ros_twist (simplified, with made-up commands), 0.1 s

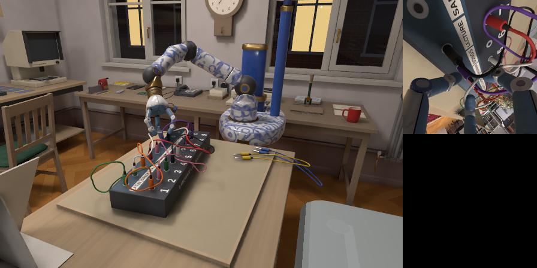R 582 -208 122, 53 42 -73, 57 45 68, 39, tips 0 -23 146, 26 15 146, -26 15 146. Base. Camera 1405 236 478, -88 -31 -36, -33 94 1

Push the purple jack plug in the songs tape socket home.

twist: {linear: {x: -0.067, y: -0.056, z: 0.093}, angular: {x: 0.00, y: 0.00, z: 0.00}}
gripper: {position: 0.037}
thumb: {thumb_x: 0.000, thumb_y: 0.000, thumb_z: 0.000}
index: {index_x: -0.010, index_y: -0.007, index_z: 0.003}
middle: {middle_x: 0.010, middle_y: -0.007, middle_z: 0.003}
cmd_vel: {linear: {x: 0.000, y: 0.000}, angular: {z: 0.00}}
